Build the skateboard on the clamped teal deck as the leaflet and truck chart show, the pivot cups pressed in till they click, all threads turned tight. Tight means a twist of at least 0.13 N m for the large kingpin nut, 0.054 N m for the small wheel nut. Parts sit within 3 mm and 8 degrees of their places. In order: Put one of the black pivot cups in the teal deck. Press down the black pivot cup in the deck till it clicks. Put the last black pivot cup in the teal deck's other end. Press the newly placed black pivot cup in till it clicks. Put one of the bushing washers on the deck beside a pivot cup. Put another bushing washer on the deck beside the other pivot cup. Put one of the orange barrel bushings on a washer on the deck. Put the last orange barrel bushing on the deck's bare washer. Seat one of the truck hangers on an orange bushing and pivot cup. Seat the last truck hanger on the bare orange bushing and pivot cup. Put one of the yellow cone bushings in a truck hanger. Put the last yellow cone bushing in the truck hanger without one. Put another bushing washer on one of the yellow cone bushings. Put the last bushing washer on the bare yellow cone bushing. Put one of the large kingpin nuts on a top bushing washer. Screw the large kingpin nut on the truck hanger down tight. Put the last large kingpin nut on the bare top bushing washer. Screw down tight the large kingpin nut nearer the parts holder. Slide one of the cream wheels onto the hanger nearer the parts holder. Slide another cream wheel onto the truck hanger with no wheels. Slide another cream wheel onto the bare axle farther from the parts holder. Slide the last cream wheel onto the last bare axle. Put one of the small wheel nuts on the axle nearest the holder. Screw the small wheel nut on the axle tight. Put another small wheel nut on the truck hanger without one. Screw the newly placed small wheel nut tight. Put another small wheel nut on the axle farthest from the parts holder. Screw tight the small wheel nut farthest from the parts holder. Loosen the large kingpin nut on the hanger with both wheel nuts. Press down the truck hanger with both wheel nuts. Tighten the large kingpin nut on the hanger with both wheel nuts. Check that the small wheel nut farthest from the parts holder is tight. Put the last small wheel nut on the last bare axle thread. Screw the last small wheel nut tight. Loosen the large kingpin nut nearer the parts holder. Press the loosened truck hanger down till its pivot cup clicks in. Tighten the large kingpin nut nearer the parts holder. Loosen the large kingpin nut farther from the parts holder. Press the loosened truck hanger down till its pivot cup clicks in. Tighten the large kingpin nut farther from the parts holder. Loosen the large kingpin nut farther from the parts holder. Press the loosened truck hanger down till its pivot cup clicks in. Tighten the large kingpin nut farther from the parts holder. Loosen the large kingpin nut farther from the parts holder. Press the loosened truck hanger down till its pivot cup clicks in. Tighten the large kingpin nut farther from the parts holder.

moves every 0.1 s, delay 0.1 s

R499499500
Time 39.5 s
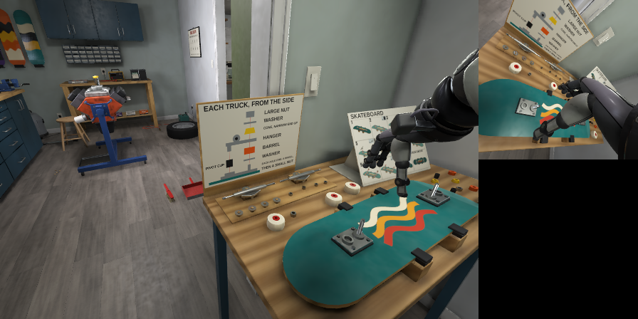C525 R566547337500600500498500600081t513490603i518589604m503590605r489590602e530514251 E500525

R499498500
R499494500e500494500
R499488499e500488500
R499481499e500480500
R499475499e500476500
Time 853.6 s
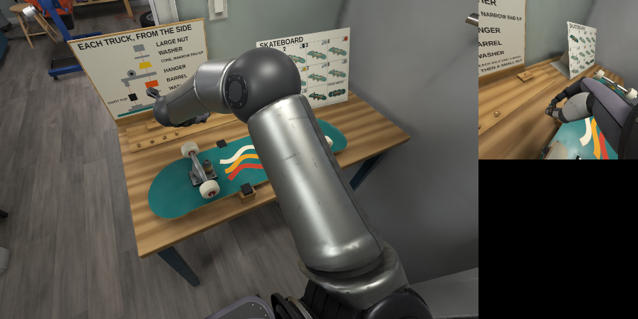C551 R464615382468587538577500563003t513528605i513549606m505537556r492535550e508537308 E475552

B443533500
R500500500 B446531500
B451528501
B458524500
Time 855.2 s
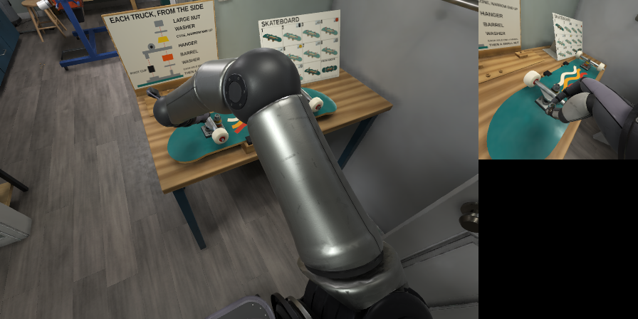C551 R465615382467585540578501562003t513528605i513549606m505537556r492535550e508537308 E475552

R523499485520517530500
R522499485521518531500
R521500486521518531500t502508498
R520501487521518531500t502509497i501492497
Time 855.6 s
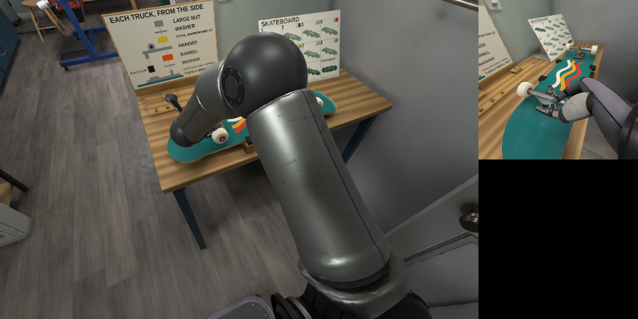C551 R471614379453561564586515549003t513528605i513549606m505537556r492535550e508531304 E475552

R520502487522518532500t502508498i501493498
R519504487522518532500t501509497i501492497
R519506487522518532500t500507498i501493498
R518508488522518532500t500506498
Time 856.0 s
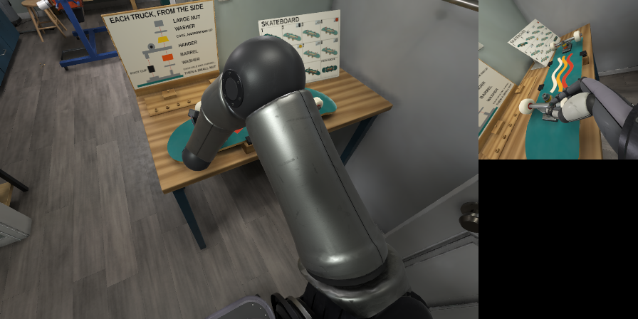C551 R478614376453525585586536537002t515528605i513549606m505537556r492535550e508534306 E475552

R518509488522518531500
R517509489522518531500
R517511489521517530500
R514518491518515526500
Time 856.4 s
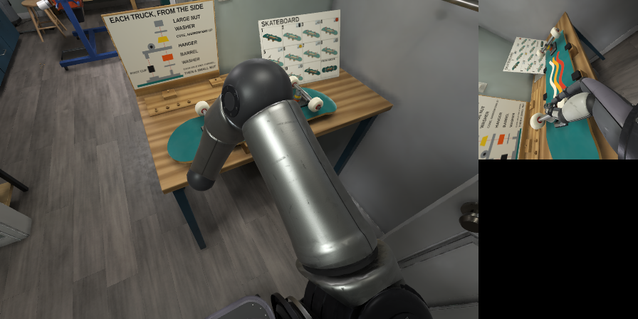C551 R485615373469488594576557532003t514528605i513549606m505537556r492535550e506542311 E475552

R511527492514511520500
R507539495509507513500
R504546497505504507500
R501536498
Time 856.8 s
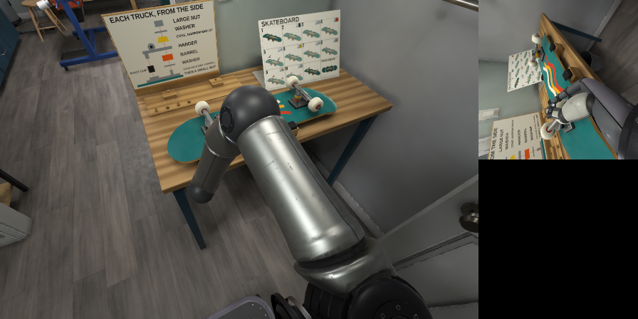C551 R490623370489466593564570533003t514528605i513549606m505537556r492535550e505555315 E475552

R500520498
hold
hold
hold
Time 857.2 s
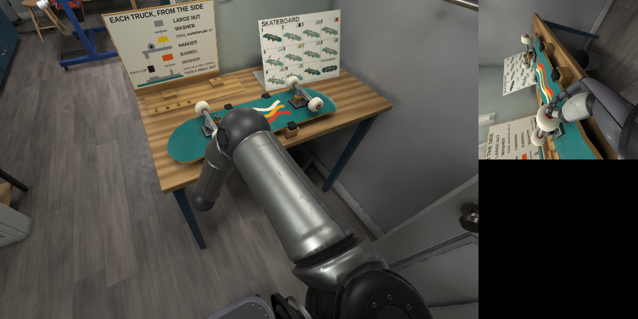C551 R490632370492464593563571533003t514528605i513549606m505537556r492535550e503564316 E475552

hold
R497500504
R495501507499499500500
R495501507
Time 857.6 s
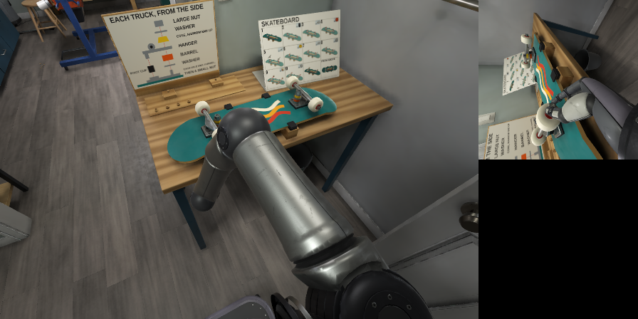C551 R490632371491464593563571533003t514528605i513549606m505537556r492535550e503564316 E475552

hold
Rt499507499
hold
hold
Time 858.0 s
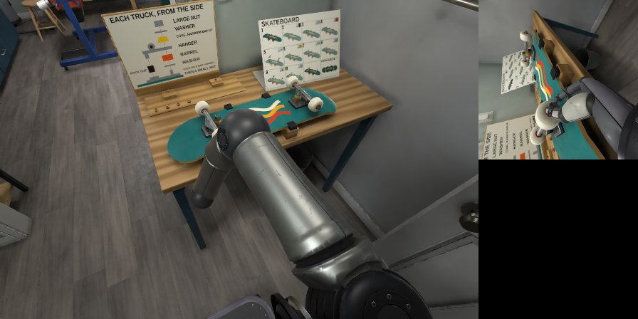C551 R489633372491465593562571533003t514528605i513549606m505537556r492535550e503565316 E475552

hold
R499499500t500508497i501492497
R498499501
R497499503t501508497
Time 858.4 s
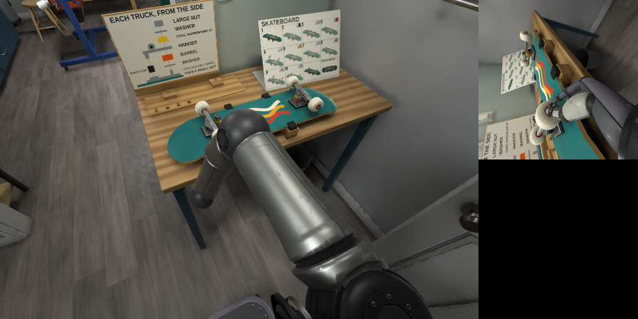C551 R489633372491465593562571533003t513528605i513549606m505537556r492535550e503565316 E475552

R497499504m500501499r500500499
R497499504
hold
hold
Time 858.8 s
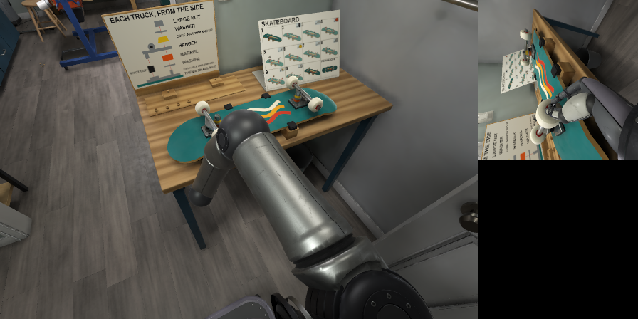C551 R488633374491465593562571533003t514527605i513548605m505538555r492535549e503565316 E475552

Rt500510497i501491497r500501500
Rt500512497i502490497m500500499r500501499
Rt500513496i502488496m500500498
R499499500496500507500t500514496i502487496
R499498500489500521500t501515495i502486495r500500499
R498497499482500533500t500514495i502487495
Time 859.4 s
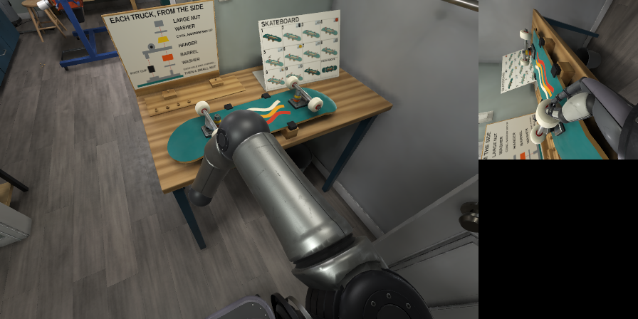C551 R488633374491466594561572532003t514528605i513548606m505538554r492536548e503565316 E475552

R498496499478500541500
R498496499477500544500
R498496500477500545500
R499495500477500545500t502514496i502489496e566480504
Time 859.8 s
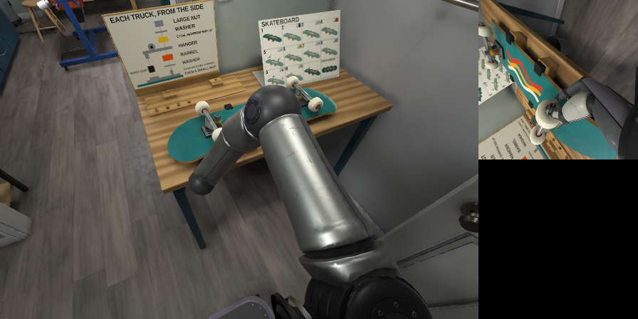C551 R488633374501486599527595513003t513527605i513547605m505538553r492536547e517555319 E475552

R499495500477499544500
R499495500477499544500
R500495501477499545500
R501495501477500545500
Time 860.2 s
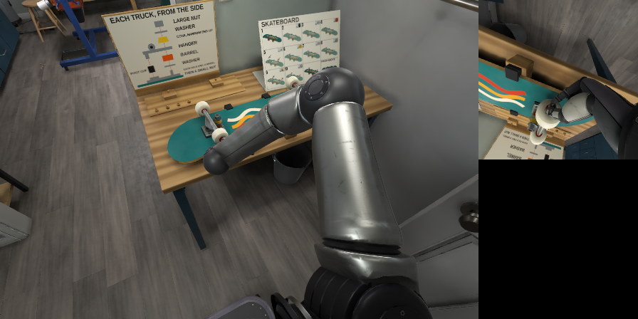C551 R488632374502513599477597487003t513527605i514547606m505538553r492536547e539550321 E475552

R501496501477499545500
R501496501477499545500
R502496502477499545500
R502497502477500545500
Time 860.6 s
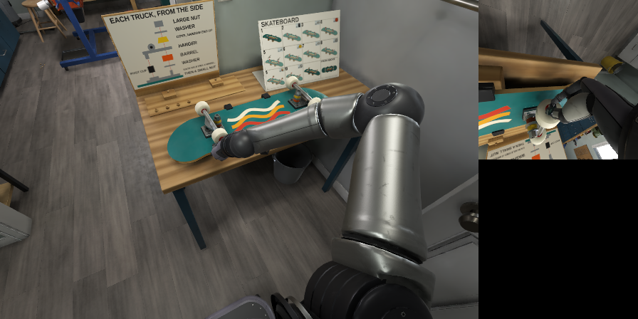C551 R487632374488537592435567465003t513527605i514548606m505538553r492536547e560555317 E475552

R502497502477500545500
R503498502477500545500
R503498502477499544500
R503499502477499544500
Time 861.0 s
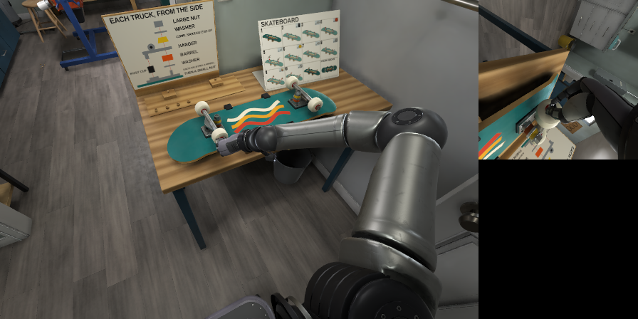C551 R487632374466549580413516453003t513528605i514548606m505538553r492536547e571563314 E475552

R503500503477499545500
R503500503477500545500
R503501502477500545500
R502501502481500537500
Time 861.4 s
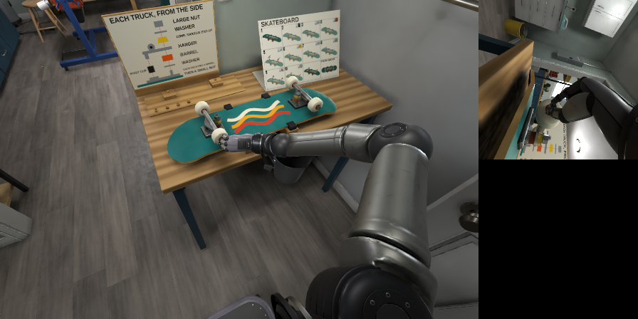C551 R488632374441546566420460456003t513528605i514548606m505538553r492536547e570572315 E475552

R501501501489500524500
hold
Rt503513496
hold
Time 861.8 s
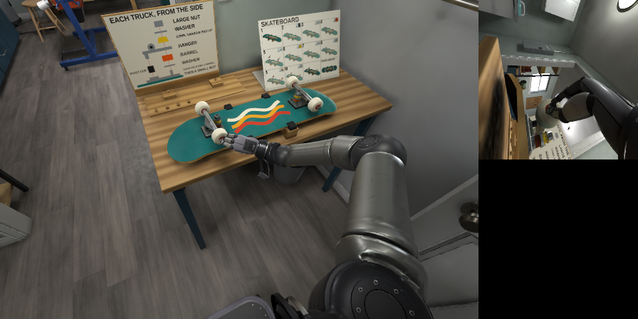C551 R488632374428535560438430465002t513528605i513549606m505538553r492536547e567580316 E475552

hold
R499499501500501499500t501506498i501493498
R498499501500501497500t499500500i500499500
R498498500502501493500t499498500i500501500
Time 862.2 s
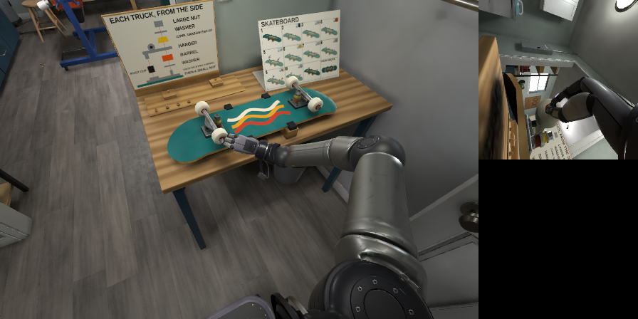C551 R488632374428534560438430465002t514529605i513549606m505538553r492536547e566580316 E475552

R498498500506500486500t500497500i500503500e508489497
R497498499514500472500t500496500i500504500
R496498498522500457500t499492500i499509499m500500502r500499502
R495497496528500446500t499495500i499507499m500499504r500499504
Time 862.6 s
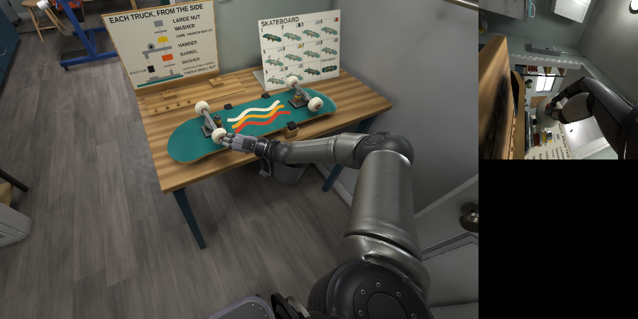C551 R488632374433540563429441462007t514525605i513552606m505538553r492536547e569576315 E475552

R495498496531500441500m500499503r500498505
R496499496532500440500i500501500m500499505r500499505
R497501497532500440500m500500503r500499504e478466507
R497502497531501440500m500500505r500500503e464466512
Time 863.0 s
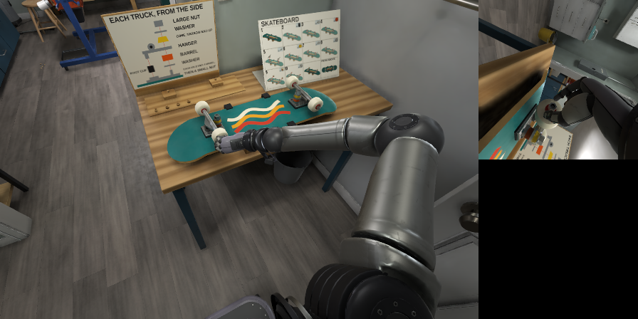C551 R487631374463549579412509453015t513520605i513559605m505537557r492534552e571564314 E475552

R497501498531501440500
R497502498531502440500m500500502r500500501
R498503499532501440500m500500501
R499504499532501440500m500500501
